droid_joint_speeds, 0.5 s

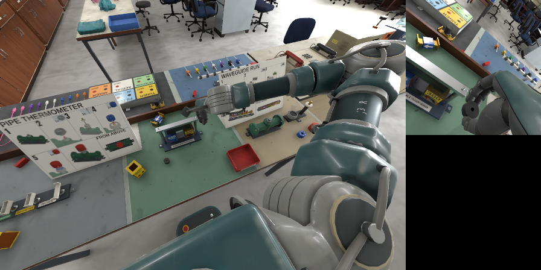R joints 106 65 -122 132 -136 63 -96, 466 -186 189, 0 1 -100, 100 -4 0, 21, tips 15 28 124, 24 64 125, 6 64 125, -10 43 56, -22 42 51. Torso joints 799. Base. Head -24 57. Camera 115 -34 657, 49 -22 -84, -41 -91 0

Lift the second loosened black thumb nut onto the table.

[-0.54, -0.40, -0.01, -0.27, -0.14, 0.69, 1.42, 0.93, 0.000, 0.000, 0.000, 0.000, 0.000, 0.000, 0.000, 0.000, 0.000, 0.000, 0.000, 0.000, 0.000, 0.000, 0.000, -0.001, 0.000, 0.000, 0.000, 0.00, 0.00]
